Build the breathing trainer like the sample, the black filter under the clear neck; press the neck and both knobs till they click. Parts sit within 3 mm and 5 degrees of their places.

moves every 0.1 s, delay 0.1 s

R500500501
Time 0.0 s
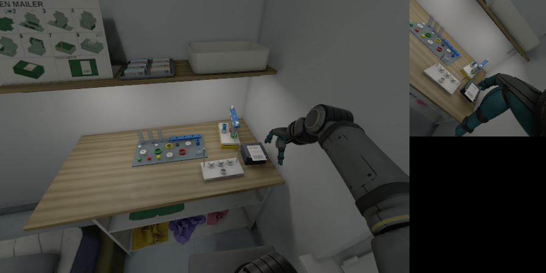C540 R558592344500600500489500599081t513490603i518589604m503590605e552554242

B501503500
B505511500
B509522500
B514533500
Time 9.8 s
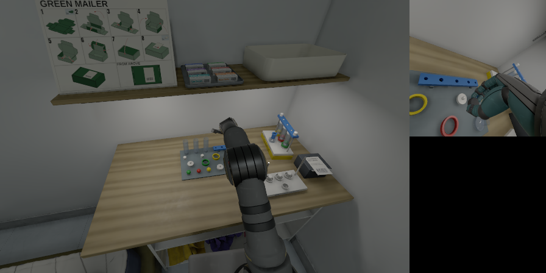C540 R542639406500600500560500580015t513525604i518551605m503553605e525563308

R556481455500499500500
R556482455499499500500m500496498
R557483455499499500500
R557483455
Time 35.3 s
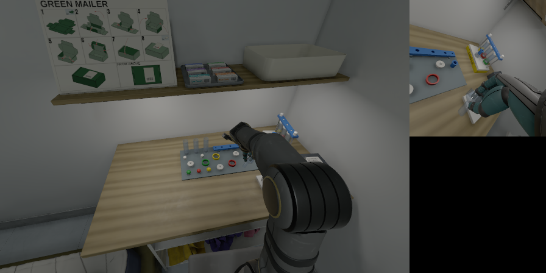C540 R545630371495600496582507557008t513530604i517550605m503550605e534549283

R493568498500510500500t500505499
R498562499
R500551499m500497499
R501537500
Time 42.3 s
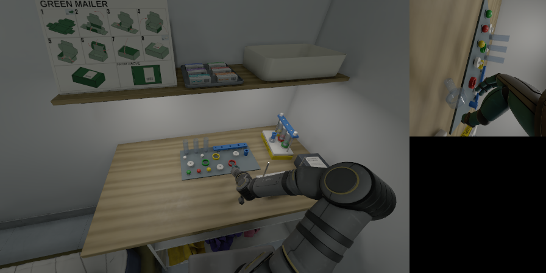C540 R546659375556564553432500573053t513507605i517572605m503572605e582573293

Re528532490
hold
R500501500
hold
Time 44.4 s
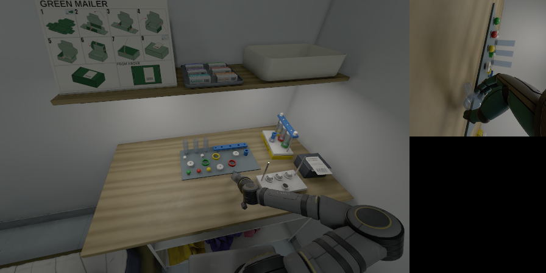C540 R547668374550569552428500570038t513513605i517564605m503562606e596596288

Rt501517496i500489498m500495498
R500494502t501516497i500490498
R499485505t501516497i500488498m501493499
R499472509
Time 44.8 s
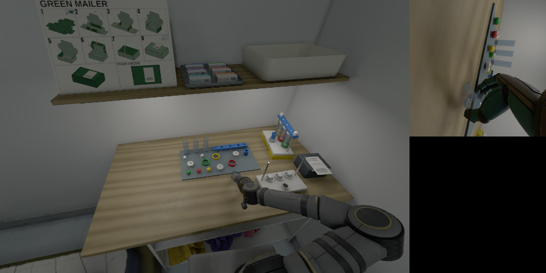C540 R547668374550569552428500570035t513516604i518563605m503563605e595596288

R499460513
R499457514499501502500i499489498m500493498
R499460513498502505500
R499468511495503510500
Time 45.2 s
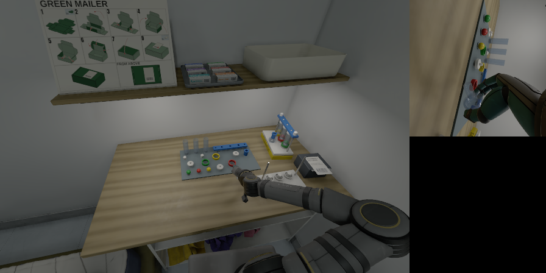C540 R546656378550570551429499570035t513515604i518562605m504562606e592585287

R500474509493504516500
R500478508491505520500
R499481507490506522500
R497482506490506523500
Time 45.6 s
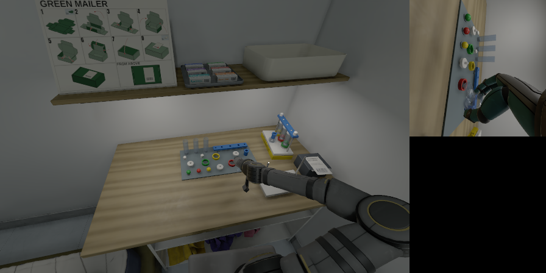C540 R546648380540581543433494574035t513515604i518562605m503562605e588577284

R495484505490506523500e491484496
R493486504491506523500e496493497
R492488503491506523500e504504498
R491491501490506523500e511515499
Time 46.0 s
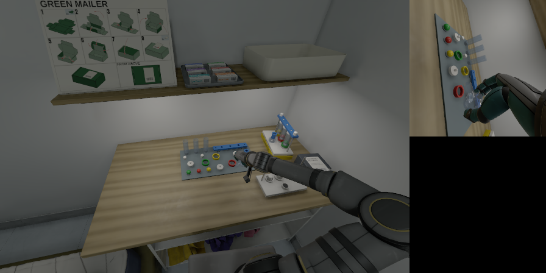C540 R544644381523592533439487578035t513515604i518562605m503562605e586573283

R490493500490506523500e516524500
R490496499489506523500e518528501
R489497499490506523500
R489499499490506523500
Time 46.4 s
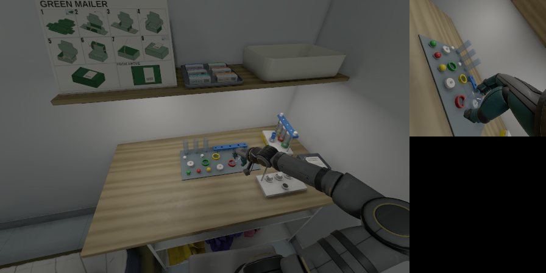C540 R540642381498598520450481585035t513515604i518562605m503562605e591581283

R489500498490505523500
R490501498490505523500
R490502498490506523500
R490503498490506523500
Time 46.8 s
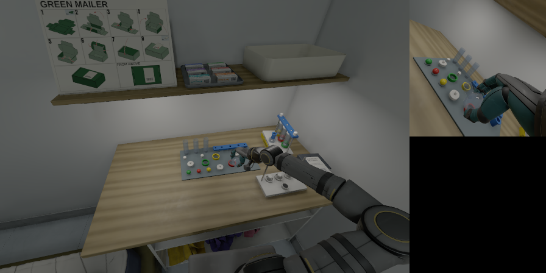C540 R536642380477597511459480589035t513515604i518562605m503562605e594588283

R489504497489506523500
R490505497489506522500
R490505497490506522500
R490507497490506522500e506532499
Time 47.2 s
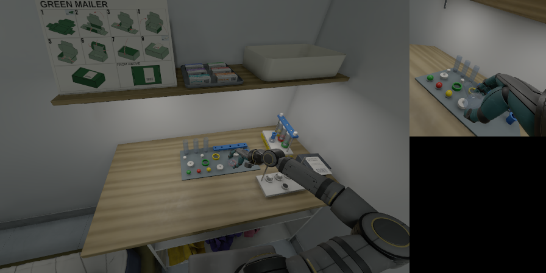C540 R532643379454589503470482594035t513515604i518562605m503562605e597597284

R490509496490506523500
R491511496490506523500
R493513495490506523500
R494515495490506523500
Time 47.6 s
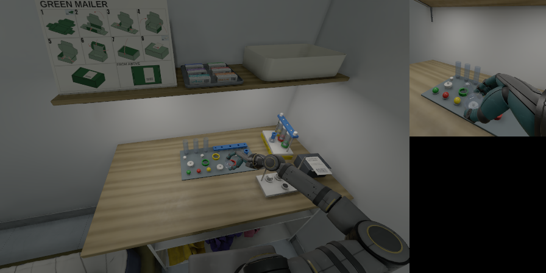C540 R528645377431572497482487598035t513515604i518562605m503562605e599610282

R496518495490506522500
R497520496491505520500
R498523495492504517500
R499529494495503512500
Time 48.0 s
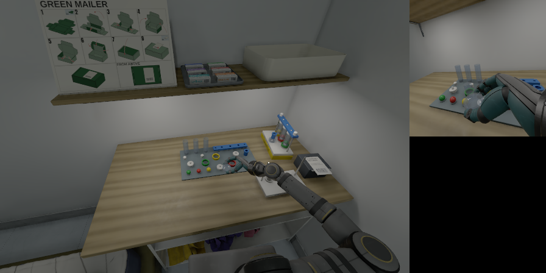C540 R526650375416553495491494599035t513515604i518562605m503562605e599622280

R500538492497502507500
R500540492
R500536493
R501526495e498509497
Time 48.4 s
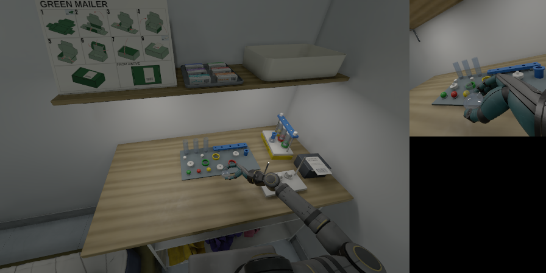C540 R526660373411546495493497600035t513515604i518562605m503562605e598629277

R501516497e499503499
R500508499
hold
hold
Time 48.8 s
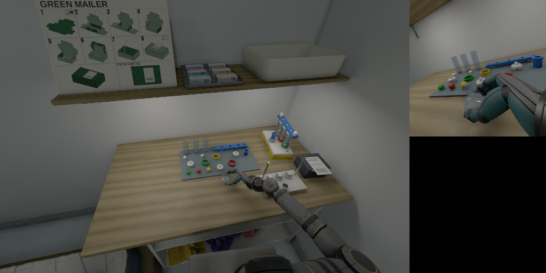C540 R526667372411546495493497600035t513515604i518562605m503562605e597632276

hold
R500503500
R500507500
R500509500
R500509501
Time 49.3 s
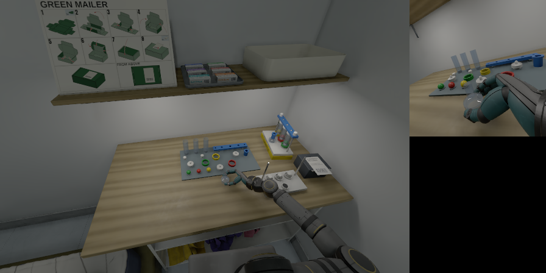C540 R526668372411546495493497600035t513515604i518562605m503562605e597633277

R500506501e500499503
R500504501t500513498i500492499m500495499e501496503
R500501500t500504500i500497500m500498500
Rt500499500i500501500m500501500
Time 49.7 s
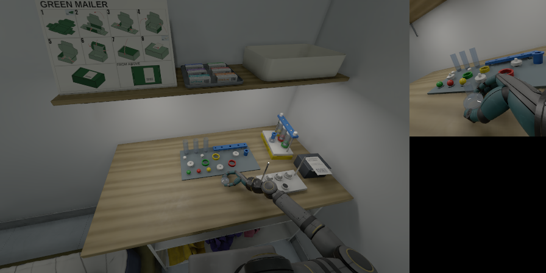C540 R526670372411546495493497600035t513515605i518562606m503562606e597633277

R500499500t500499500i500501500m500501500
Rt500499500i500502500m500502500
Rt500498500i500502500m500503500
Rt500495500i500506500m500506500
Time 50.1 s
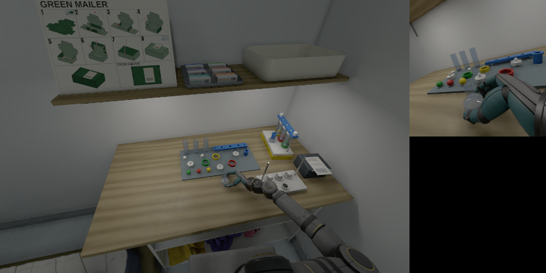C540 R526670372411546495493497600039t513512605i518564606m503564606e597632277

Rt500493500i500508500m500509500
R500498500t500495500
R500493500
R500486500
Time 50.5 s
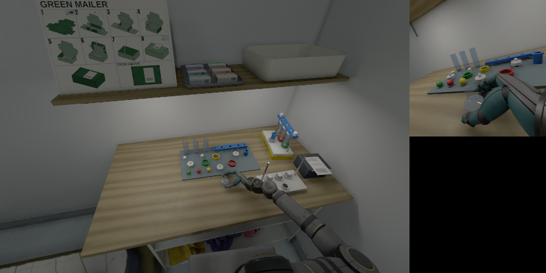C540 R526670372411546495493497600052t513507605i518571606m503572606e597632277

R500475501
R500466501
R500459500
R500458500
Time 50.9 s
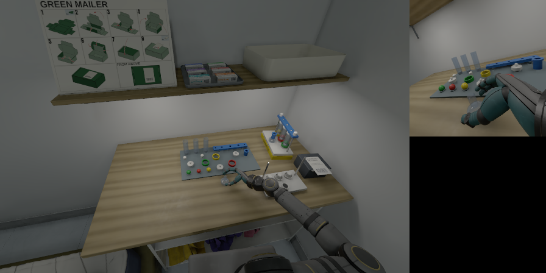C540 R526662372411546495493497600054t513506605i518572606m503573606e599625277

R500463500
R499471500
R499481501
hold
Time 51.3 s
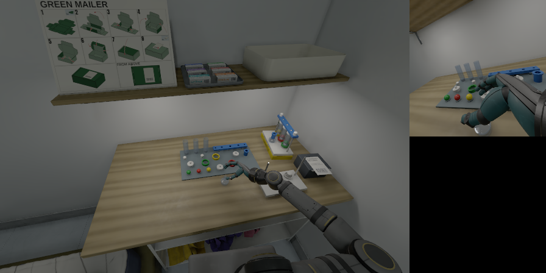C540 R526651372411546495493497600054t513506605i518572606m503573606e600619277

hold
R500499500
hold
hold
Re500494502
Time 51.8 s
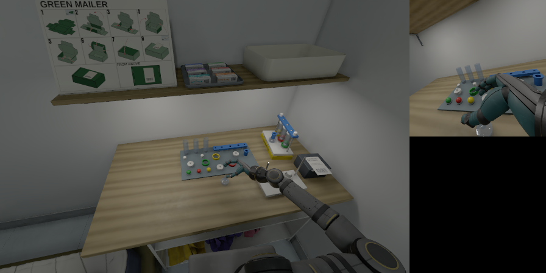C540 R526649372411546495493497600054t513506605i518572606m503573606e600618277

Re500482505
hold
hold
hold
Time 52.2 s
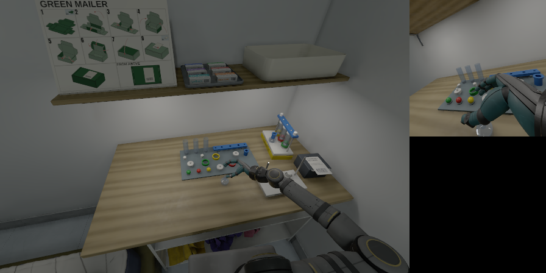C540 R526649372411546495493497600054t513506605i518572606m503573606e600614278

hold
hold
hold
Re491443517
Re477410531
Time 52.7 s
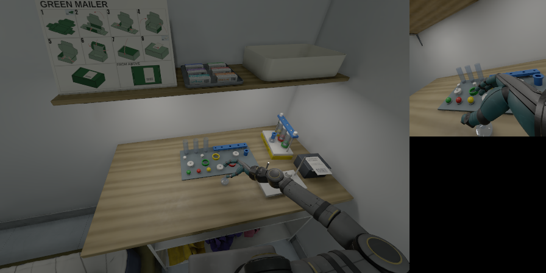C540 R526649372411546495493497600054t513506605i518572606m503573606e600612278

R501501501e471405534
R505503505e465419533
Re462431529
R505496506501503499500e462448527
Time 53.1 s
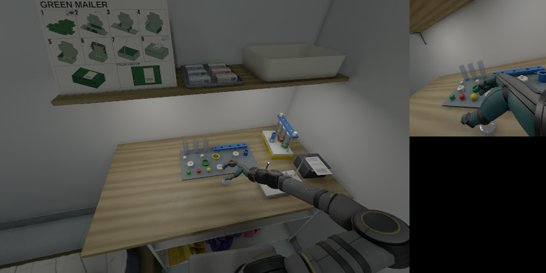C540 R525650370411545492490499600054t513506605i518572606m503573606e595592286

R502498503e461458526
Re457463527
Re454468527
Re459475523
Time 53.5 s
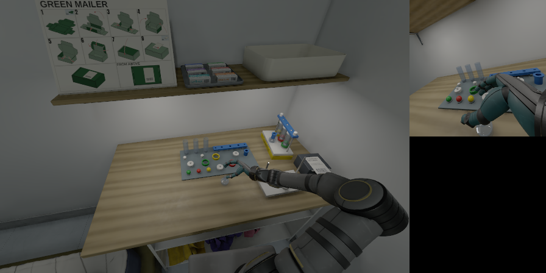C540 R526650371411546494492498600054t513506605i518572606m503573606e582576294

R501498502
hold
hold
hold
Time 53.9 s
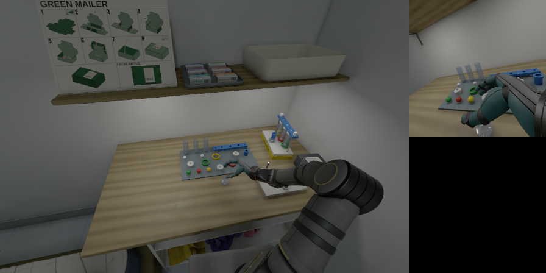C540 R526649372411546495493498600054t513506605i518572606m503573606e572569300

hold
R499496500501500494500
R499491500501500487500
R498488500502500481500
R498488500502500477500
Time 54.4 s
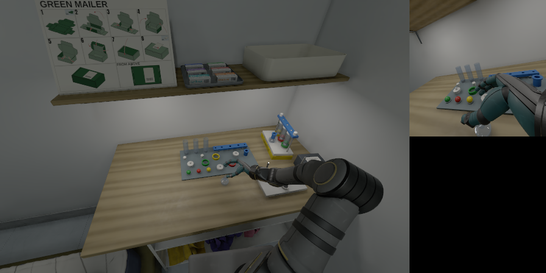C540 R526648372415553495493498600054t513506605i518572606m503573606e568565298

R498489500502500475500
R498490500501499475500
R497490500501499475500
R497491500501500475500
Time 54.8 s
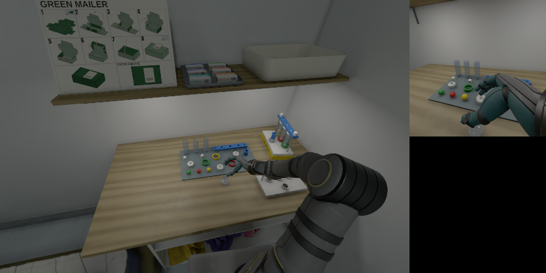C540 R526645372432573496492498600054t513506605i518572606m503573606e558557293

R497491500502500474500
R497491500502500474500
R496491500502499475500
R496492500501499475500
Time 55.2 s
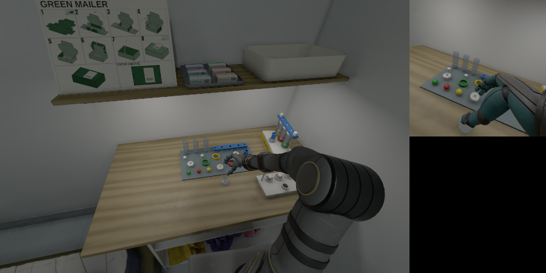C540 R526643372452588497491498600054t513506605i518572606m503573606e550552289

R495495500501500475500
R495499500501500475500
R495502501502500475500
R496505501502499477500
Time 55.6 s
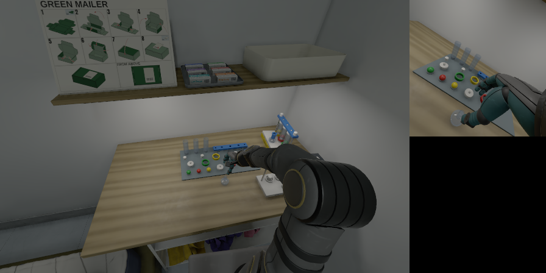C540 R525642371478598498490500600054t513506605i518572606m503573606e542550285

R497512502502499483500
R498520501t500501500i500499500m500499500
R499527501501500496500t500504500i500498500m500498500
R500530500t500501500i500500499
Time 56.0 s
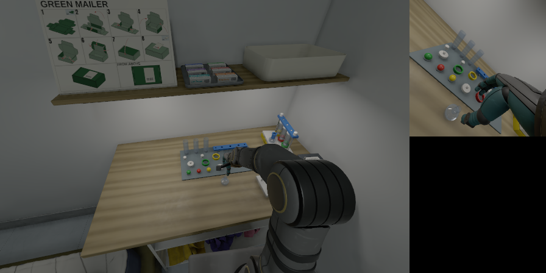C540 R524646375499600500489500599054t513506605i518572606m503573606e536550288

R500526500t500505500i500498500m500498500
R501519500t500499500i500501500m500500499
R501513500
R501508500i500501500m500501500
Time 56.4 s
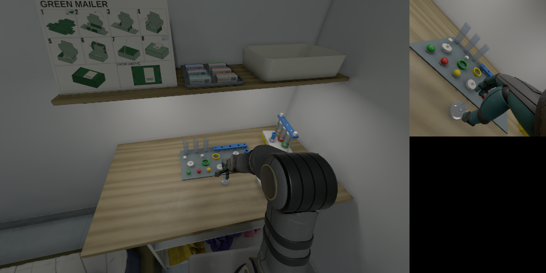C540 R524654372500600500490500599049t513509605i518571605m503571606e536552291

R500506500
hold
R500502500
hold
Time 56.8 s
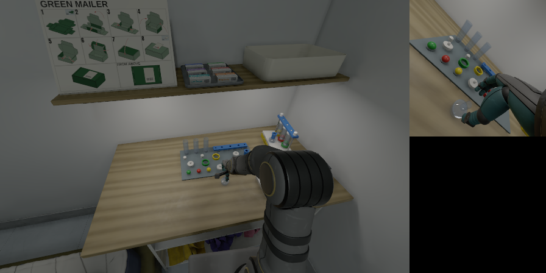C540 R524656372500600500490500599052t513507605i518572605m503572605e536552293

hold
hold
R501508500
R501515500
R501522500
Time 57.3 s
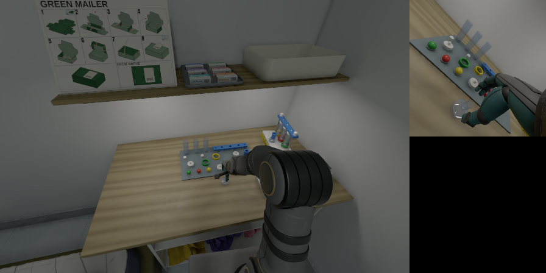C540 R525657372500600500490500599052t513507605i518572605m503572605e536552293

R501524500
R501525500
R501524500t500502500i500498500m500497500
R500520500t500504500i500495500m500495500
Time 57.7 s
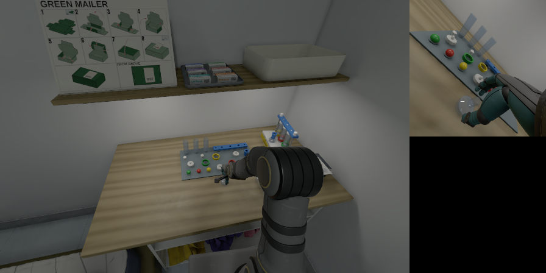C540 R525665372500600500490500599052t513507605i518572605m503572605e537556300

R500515500m500495500
R500509500t500504500i500495500m500495500
R500505500t500504500i500495500m500495500
Rt500504500i500495500m500495500
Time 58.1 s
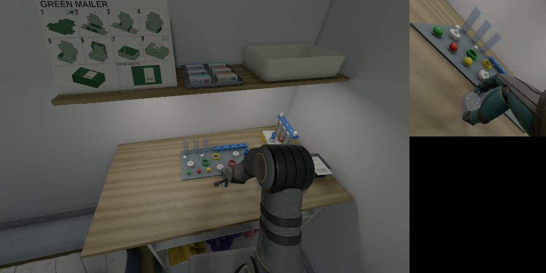C540 R525670372500600500490500599043t513511605i518567605m503567606e537558303

Rt500504500i500495500m500494500
R501500500t500499500i500494500m500494500
Rt500507499i500496499m500498499
Rt501520496i499490498m500496498
